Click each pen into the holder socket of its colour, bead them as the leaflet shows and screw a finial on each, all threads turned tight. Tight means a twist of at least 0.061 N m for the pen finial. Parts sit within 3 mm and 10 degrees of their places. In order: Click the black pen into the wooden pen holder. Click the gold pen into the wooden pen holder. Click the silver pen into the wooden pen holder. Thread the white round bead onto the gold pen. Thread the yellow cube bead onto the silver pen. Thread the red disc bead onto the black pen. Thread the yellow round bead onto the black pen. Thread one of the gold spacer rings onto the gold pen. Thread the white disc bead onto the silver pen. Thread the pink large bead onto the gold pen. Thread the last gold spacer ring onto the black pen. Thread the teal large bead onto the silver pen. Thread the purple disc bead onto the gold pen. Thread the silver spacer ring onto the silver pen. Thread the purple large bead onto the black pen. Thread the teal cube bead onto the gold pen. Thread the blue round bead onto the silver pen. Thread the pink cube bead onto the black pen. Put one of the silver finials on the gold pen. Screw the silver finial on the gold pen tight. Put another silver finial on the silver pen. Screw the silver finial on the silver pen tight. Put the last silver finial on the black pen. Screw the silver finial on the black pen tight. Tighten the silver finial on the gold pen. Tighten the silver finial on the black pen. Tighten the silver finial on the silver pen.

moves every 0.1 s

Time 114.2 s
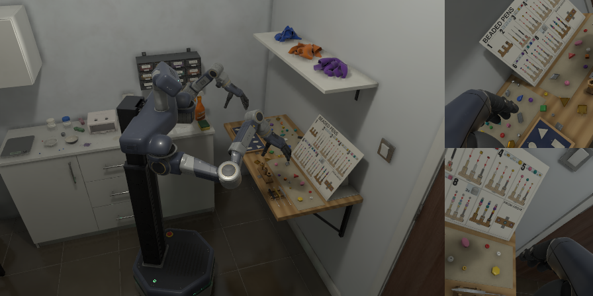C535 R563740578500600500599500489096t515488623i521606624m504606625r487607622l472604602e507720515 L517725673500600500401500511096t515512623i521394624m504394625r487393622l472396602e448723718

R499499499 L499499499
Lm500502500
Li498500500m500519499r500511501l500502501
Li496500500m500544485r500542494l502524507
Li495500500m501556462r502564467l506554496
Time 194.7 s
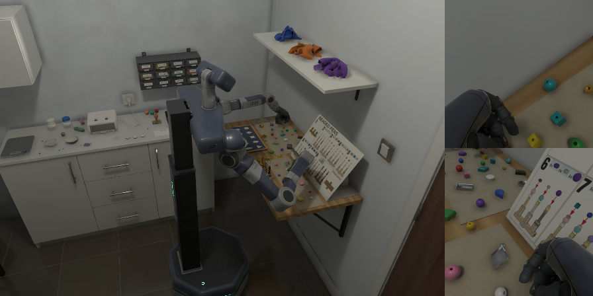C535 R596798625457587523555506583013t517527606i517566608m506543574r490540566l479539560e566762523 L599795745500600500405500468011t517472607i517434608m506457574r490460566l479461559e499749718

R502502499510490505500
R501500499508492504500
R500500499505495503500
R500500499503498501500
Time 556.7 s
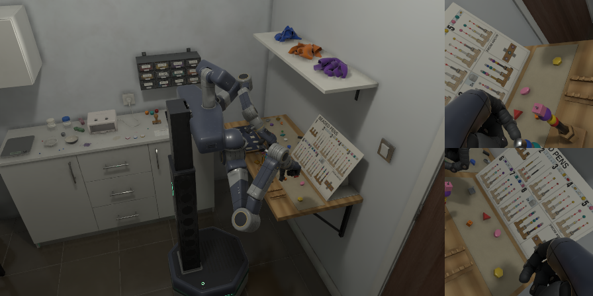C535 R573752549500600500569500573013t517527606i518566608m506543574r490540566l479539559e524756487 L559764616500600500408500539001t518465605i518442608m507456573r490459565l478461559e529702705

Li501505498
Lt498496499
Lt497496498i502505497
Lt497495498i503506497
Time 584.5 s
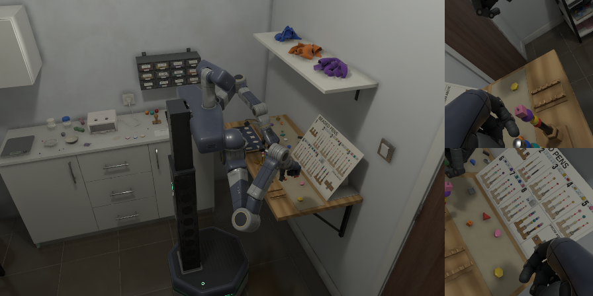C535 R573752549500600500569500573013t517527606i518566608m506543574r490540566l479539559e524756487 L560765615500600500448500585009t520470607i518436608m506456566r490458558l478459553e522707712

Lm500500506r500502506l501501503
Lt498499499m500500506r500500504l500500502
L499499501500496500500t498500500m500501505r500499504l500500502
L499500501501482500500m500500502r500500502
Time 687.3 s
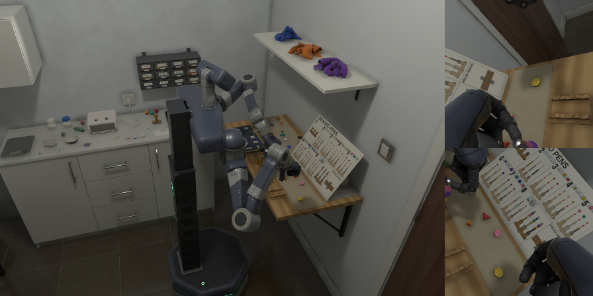C535 R573752549500600500569500573013t517527606i518566608m506543574r490540566l479539559e524756487 L563765604500600500420500560001t522464606i518443608m506455563r490457556l478458551e535700698

Lt500502500i500498500
Lt500504500i499496500
Lt500505500i499496500
hold
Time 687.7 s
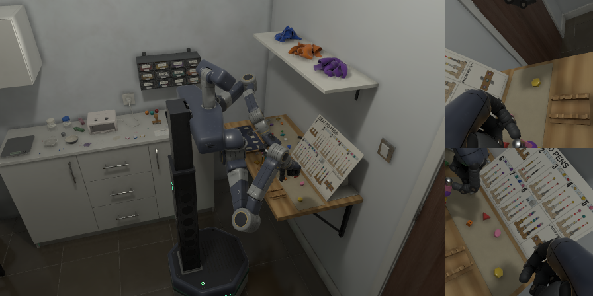C535 R573752549500600500569500573013t517527606i518566608m506543574r490540566l479539559e524756487 L563765604500600500420500560006t522468606i518439608m506455563r490457556l478458551e535700698

Lt499501500i500497500m500501505r500501502l500501501
Lt497500500m500501506r500502506l501502505
Lm500500506r500501504l500502504
L499499501500498500500t497500500m500500506r500501507
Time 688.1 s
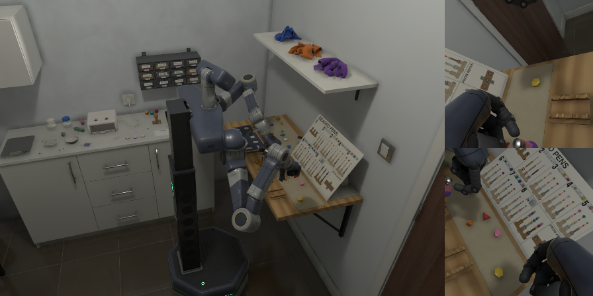C535 R573752549500600500569500573013t517527606i518566608m506543574r490540566l479539559e524756487 L563765604500600500420500560008t519469606i518436608m506456568r490459560l478460554e535700698

L498500501500484501500m500500505l501502503
L497500501500467500500i500500499m500501504r500501505e517489472
L498500500500458499500r500500502l501501503
L498499499500457499500m500500501r500500501e522489454
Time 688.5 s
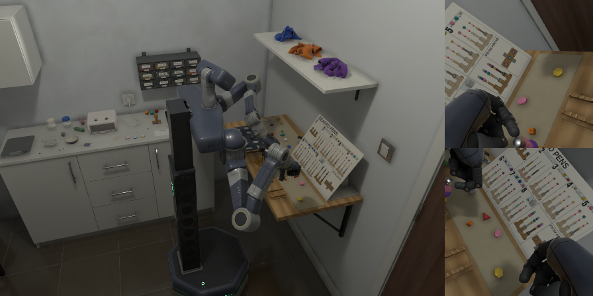C535 R573752549500600500569500573013t517527606i518566608m506543574r490540566l479539559e524756487 L563765604500600500403500522008t518469606i518436608m506456573r490460565l479462558e542697688

L498499500501457500500m500500501
L498499501501459500500l500499501e516496454
L497500501501473500500
hold
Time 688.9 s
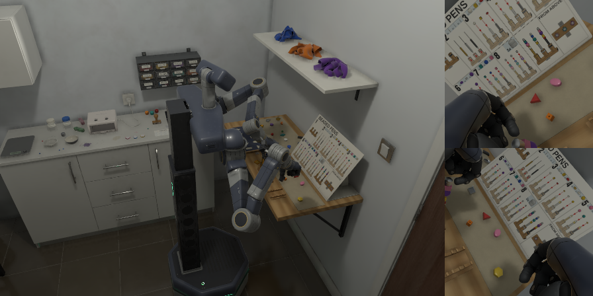C535 R573752548500600500569500573013t517527606i518566608m506543574r490540566l479539559e524756487 L562765604500600500405500468008t518469606i518436607m507457574r490460566l479461559e548695671

L498499501500498500500l500500501
hold
hold
L499500500t500497500i500503500
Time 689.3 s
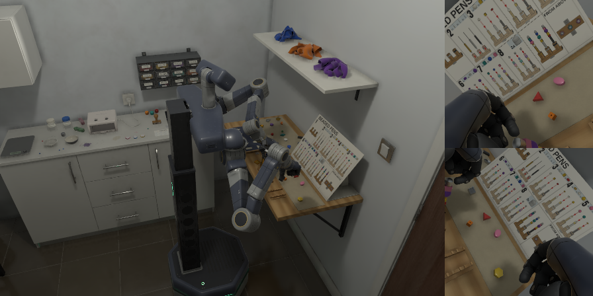C535 R573752549500600500569500573013t517527606i518566608m506543574r490540566l479539559e524756487 L562765604500600500406500466008t518469606i518436607m507457574r490460566l478461560e548695670

Lt499495500i500505500
L499500501t500496500
Li501505500
Lt500503500i500505500
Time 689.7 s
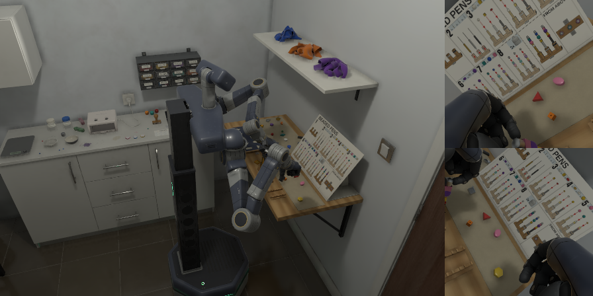C535 R573752549500600500569500573013t517527606i518566608m506543574r490540566l479539559e524756487 L562765604500600500406500466002t518466606i518441608m507457574r490460566l478461560e548695670

Lt500501499i500502499
L498500501t501493496i502507496m500500498r500500498l500499498
Lt502486493i503512492m500500497r500500497l501500497
L498500501t502484492i503514491m500500497l501499497
Li502516490m500500497r500500497l501499497
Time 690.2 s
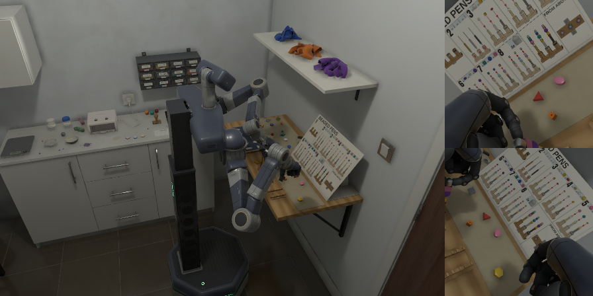C535 R573752549500600500569500573013t517527606i518566608m506543574r490540566l479539559e524756487 L562765605500600500406500466000t519465605i521442607m507456571r490460563l479461557e548695670

Lt501484492m500500497r500500497
Lm500500497l500500498
Lm500500497r500500497l500500498
hold
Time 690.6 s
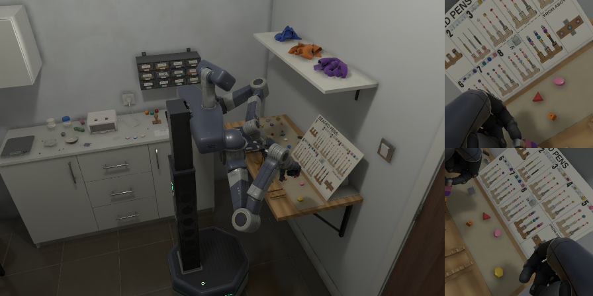C535 R573752549500600500569500573013t517527606i518566608m506543574r490540566l479539559e524756487 L562765604500600500406500466000t517464606i519442608m507456567r490460560l479460554e548695670

Li504517489m500500497r500499497l500499498
hold
Lm500500497r500499498l500499498
hold
hold
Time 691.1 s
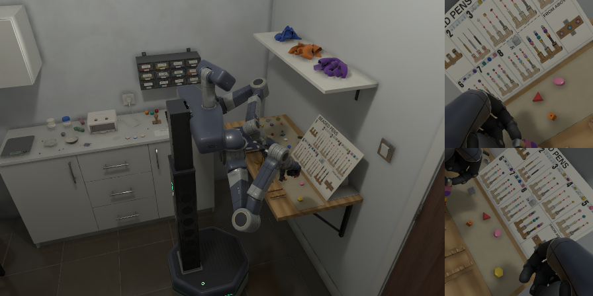C535 R573752549500600500569500573013t517527606i518566608m506543574r490540566l479539559e524756487 L562765604500600500406500466000t517464606i518442608m507456564r490459557l478459551e548695670

L499500501500516500500m500499499r500499499l500499499
L499500501500533500500
L500500502500539500500e484502543
L500500501500537500500
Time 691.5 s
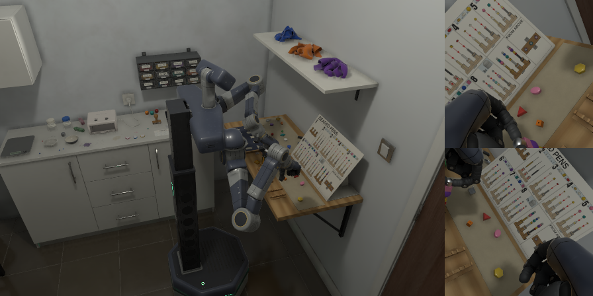C535 R573752549500600500569500573013t517527606i518566608m506543574r490540566l479539559e524756487 L563765605499600501401499511001t521464606i518442608m507455563r490458556l478458551e544696682

L500500500500524499500
L499500500499509499500
hold
hold
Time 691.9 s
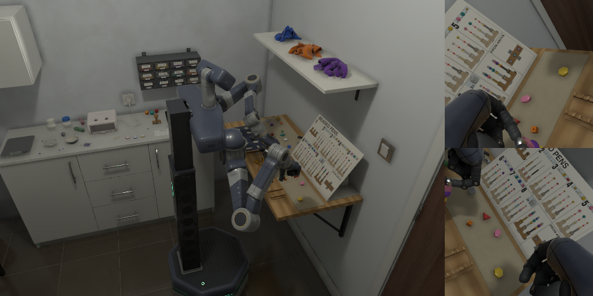C535 R573752549500600500569500573013t517527606i518566608m506543574r490540566l479539559e524756487 L563765605500600500403500525000t522464606i518442608m507455563r490458556l478458551e541697689

L499501500500521500500e488504520
L500501499500539500500e478503533
L500500500499529500500
L500500501499511500500t497485491i504517488r499499500
